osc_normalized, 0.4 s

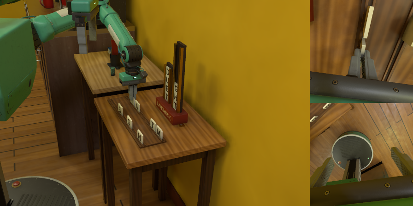R 456 -208 447, 0 0 -100, 0 -100 0, 110. L 526 256 47, -1 0 -100, -89 -45 1, 5. Base. Camera 671 -1078 725, -3 88 -47, 100 4 2

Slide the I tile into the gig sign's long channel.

[0.000, 0.000, 0.000, 0.000, 0.000, 0.000, -1.00, 0.000, 0.001, 0.023, 0.000, 0.000, 0.000, 1.00, 0.000, 0.000, 0.000]
